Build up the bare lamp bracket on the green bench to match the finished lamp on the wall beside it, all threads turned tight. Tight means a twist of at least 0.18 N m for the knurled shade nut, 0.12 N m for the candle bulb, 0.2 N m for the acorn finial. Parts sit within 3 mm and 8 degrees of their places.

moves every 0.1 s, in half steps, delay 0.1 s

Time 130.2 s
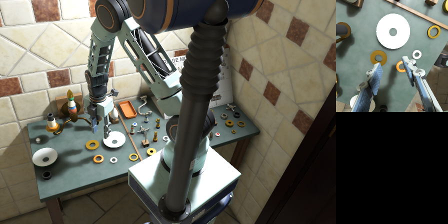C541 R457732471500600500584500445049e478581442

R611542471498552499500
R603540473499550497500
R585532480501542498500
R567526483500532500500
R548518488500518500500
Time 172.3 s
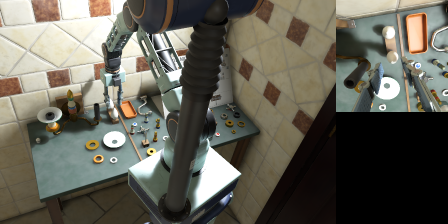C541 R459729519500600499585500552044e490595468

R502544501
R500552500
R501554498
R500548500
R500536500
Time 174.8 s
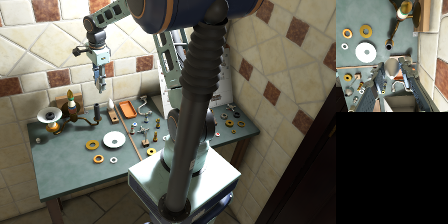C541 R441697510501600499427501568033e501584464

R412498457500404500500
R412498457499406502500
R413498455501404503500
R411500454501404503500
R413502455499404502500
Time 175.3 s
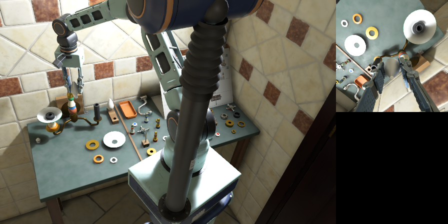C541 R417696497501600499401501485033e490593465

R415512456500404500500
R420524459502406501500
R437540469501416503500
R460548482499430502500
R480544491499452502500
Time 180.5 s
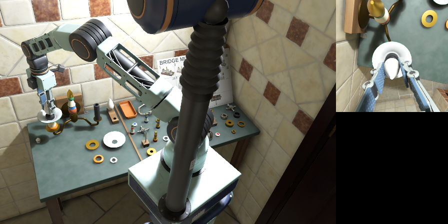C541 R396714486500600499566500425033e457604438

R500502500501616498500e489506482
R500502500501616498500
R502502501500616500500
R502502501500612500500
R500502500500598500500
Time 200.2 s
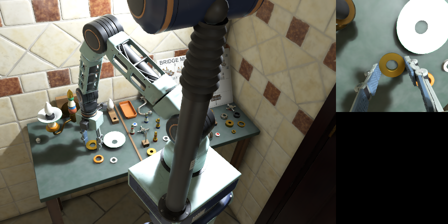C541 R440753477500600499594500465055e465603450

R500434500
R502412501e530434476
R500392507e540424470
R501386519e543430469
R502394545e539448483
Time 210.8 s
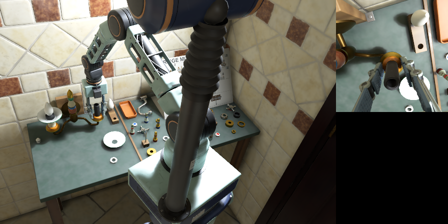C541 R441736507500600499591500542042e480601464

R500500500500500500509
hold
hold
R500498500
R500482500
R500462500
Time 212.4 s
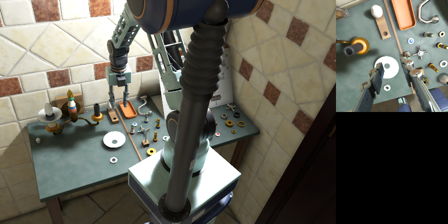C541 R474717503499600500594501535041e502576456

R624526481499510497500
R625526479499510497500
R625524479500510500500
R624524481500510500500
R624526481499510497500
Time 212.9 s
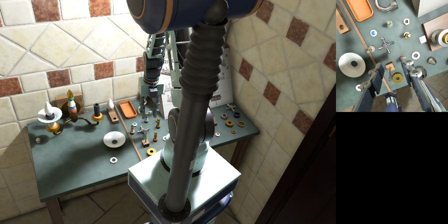C541 R507724497499600500597501526041e519575460

R622526480499508497500
R624526481498510499500
R626526482500510500500
R617530481501510498500
R602534482501508498500
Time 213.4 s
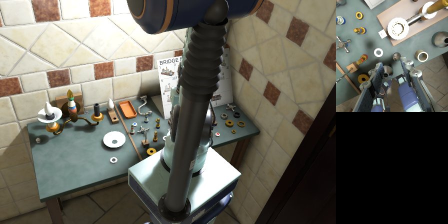C541 R540731492499600500599501517041e541578464

R581540487
R560544493498502499500
R532538496
R513530498501502498500
R502516501
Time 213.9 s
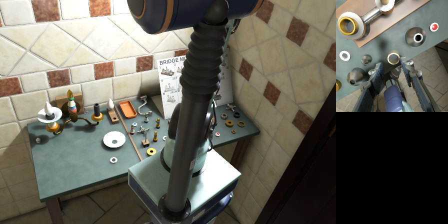C541 R557741489499600499599501514041e553586469

hold
R500500500
hold
R499502502
R500510504
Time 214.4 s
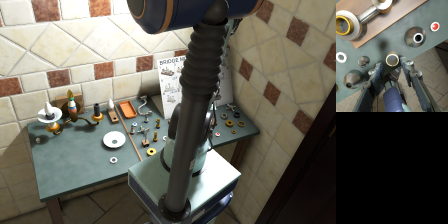C541 R557743489500600500599500513041e552587470

R503520506
R503528506
R501532503
R500526500
R500518500500500500485
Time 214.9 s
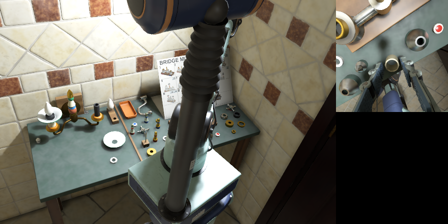C541 R557749490500600499599500513041e553593474

R500512500
hold
hold
hold
hold
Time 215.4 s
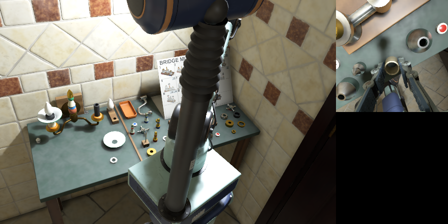C541 R557751490500600499599500513031e554595475

hold
R500482500
R498460499
R490436501
R476422505
R444422509
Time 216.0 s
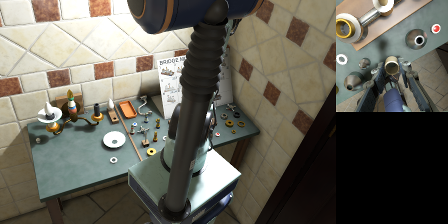C541 R555739491500600500599500513031e550584468

R412434512
R389452517498498499500
R379466518
R373472520
R374474518e431490484
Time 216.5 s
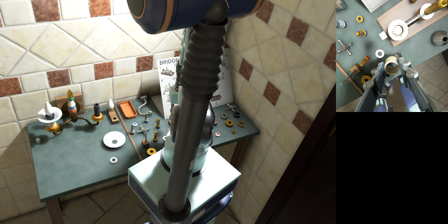C541 R526726495501600499599499514031e527575461

R374474518501498503500e437492485
R374474518e434496483
R373474520e436500484
R374474518500498500500
R374474518
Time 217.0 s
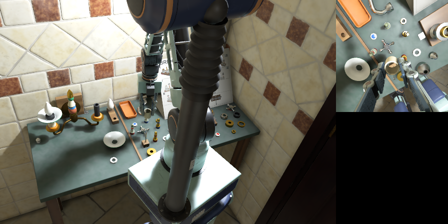C541 R492718500501600499599499515031e508574456

R376476519
R373474520501498503500
R376474519
R383478516
R387480516
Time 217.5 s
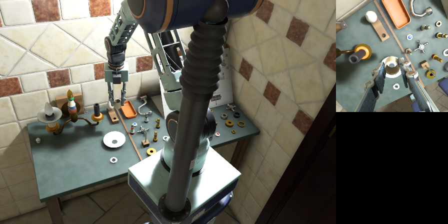C541 R458712505501600499599500516031e493579454

R406490515
R427500511502498501500
R454510508
R475516504
R492512502499500502500
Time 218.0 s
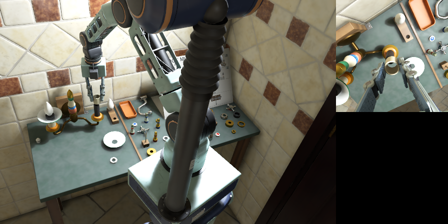C541 R441712507501600500598499517031e484586455

R497504501
hold
hold
R501508498
R501516498
R500524500
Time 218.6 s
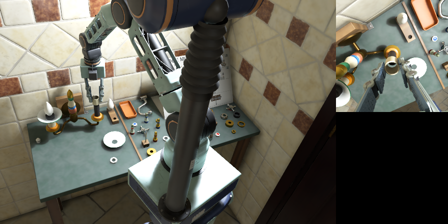C541 R441714507500600499599500517031e483587456

R500526500
R500538500
R500550500
R499552502
R500546500
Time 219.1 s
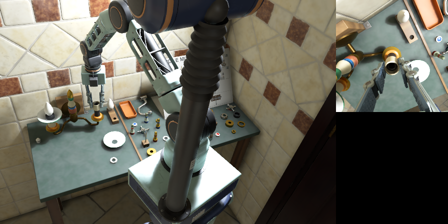C541 R441724507500600499598500517031e481594459

R500534500
R500522500
R500510500
hold
hold
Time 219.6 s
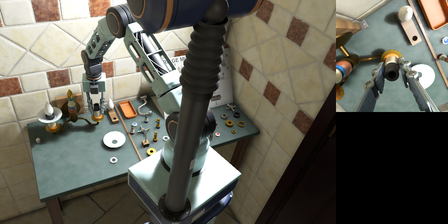C541 R441731507500600499598500517031e479597461

R500500500500500500510
R500500500500500500509
hold
hold
R500490500
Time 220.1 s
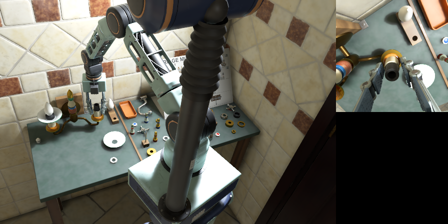C541 R441731507500600499598500517040e479597461

R500472500
R503448502500502500500
R509426500500506500500
R529420502500510500500
R554432506500512500500
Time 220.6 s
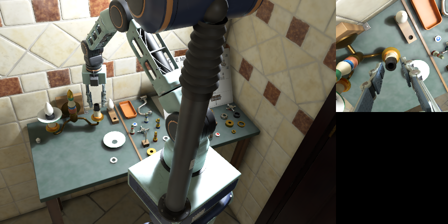C541 R443716508500600500599500513040e484587456

R585454512498514499509
R612478513498514499500
R624496513498516499500
R627504515500516500500
R627508515500516500500
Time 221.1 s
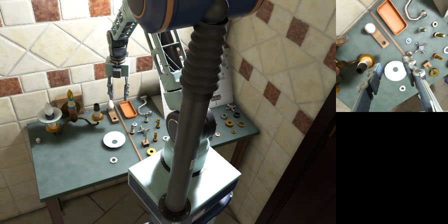C541 R472710511499600500600501499049e499577456

R627508515498516499500
R627508515499516497500
R627508515501514498500
R626508514501514498500
R629508516500516500500
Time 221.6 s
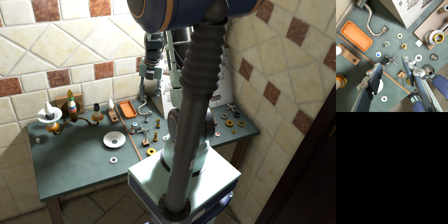C541 R507712515500600500599500485049e514575459

R626508514498516499500
R626508514498516499500
R627508515501516498500
R630508514501516498500
R627508515501516498500
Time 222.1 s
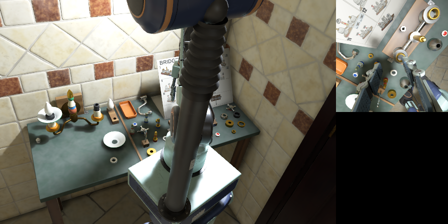C541 R541715519499600499596500471049e531577464

R627508515500516500500
R625508516500514500500
R627508515501514498500
R627508515501516498500
R627508515501516498500e569536512
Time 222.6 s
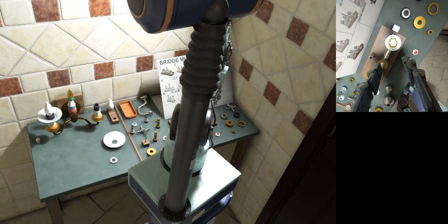C541 R576717524499600499590500457049e548584469

R627508515500516500500
R626510514500516500500
R623516515501516498500
R617528514501514498500
R600548511501514498500
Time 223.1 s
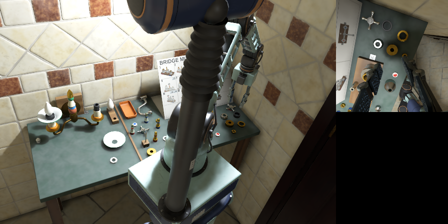C541 R609721528499600499583500444049e567599472

R569572507501514498500
R538580506501512498500
R514576503503510499500
R502564501503508499500
R500546500
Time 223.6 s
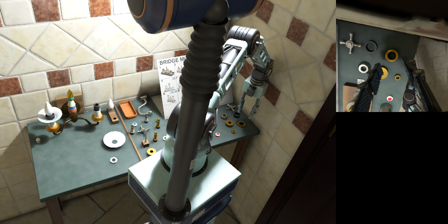C541 R619740529498600499577501436049e575616476

R499526502501502498500
R499510502
hold
hold
R500500500
R500508500
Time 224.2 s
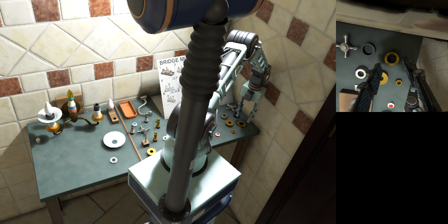C541 R619743529499600500576500435049e575618477

R500520500
R500532500
R500542500
R500540500
R500532500
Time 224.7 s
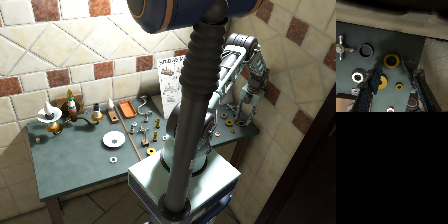C541 R619751529499600500576500435049e576625478

R500518500
hold
hold
R500500500500500500485
hold
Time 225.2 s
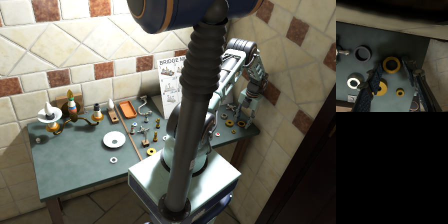C541 R619754529499600500576500435049e576627478

R500502500
hold
hold
hold
R499484502
R499462502
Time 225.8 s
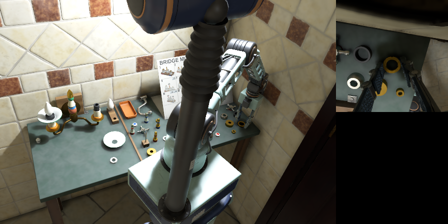C541 R619754529499600500576501435039e576626478

R500430500
R499408497
R498392499
R489390499
R467402497
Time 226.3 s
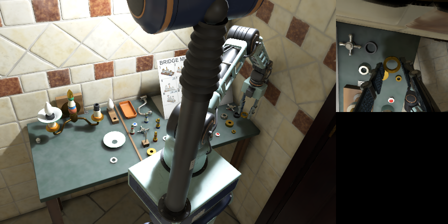C541 R619732529500600500576501435039e572608474

R439422493498498499500
R409452490498496499500
R387472488499492502500
R374486486499492502500
R374492486499492502500
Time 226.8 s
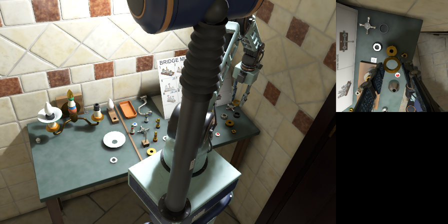C541 R597716526500600500579500438039e556589470

R374496486497492501500
R374496486497492501500
R373496485499494502500
R373496485499494502500
R374494486500492500500
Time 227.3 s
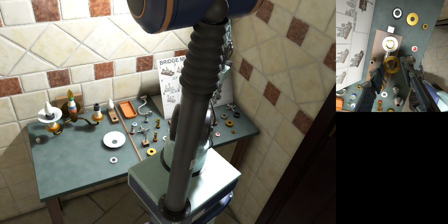C541 R563715522500600500583500444039e538580467

R374494486500492500500
R375496484499492502500
R374496483499492502500
R374496486499492502500
R374496486500492500500
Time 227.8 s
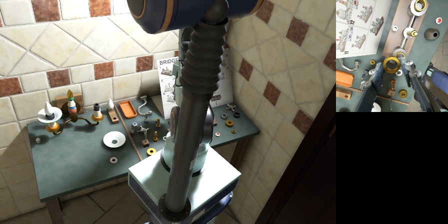C541 R529714518500600500587500450039e520576462

R374496486499492502500
R373496485499492502500
R374496486499492502500
R374496486500494500500
R374496486500494500500
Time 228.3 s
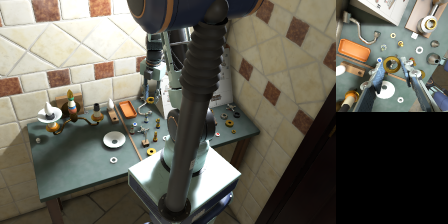C541 R495713514500600499590499457039e503576457

R373496485501492503500
R374494486501492503500
R375496484500492500500
R379498486500492500500
R388502487501492503500
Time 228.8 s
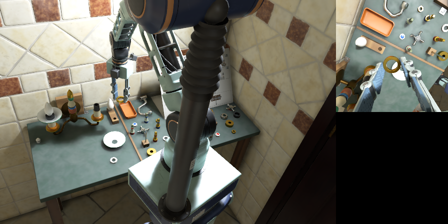C541 R461711510501600499593499463039e488582453

R409506490501496503500
R429512492
R456518496
R476520498
R493512500
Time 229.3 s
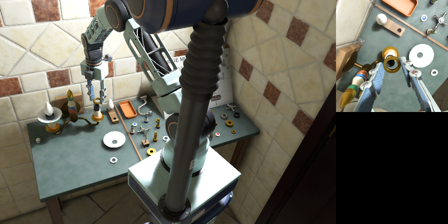C541 R441715507501600499594499465039e479588453

R500504500500498500500
hold
R500500500500500500500
R500502500
R500508500
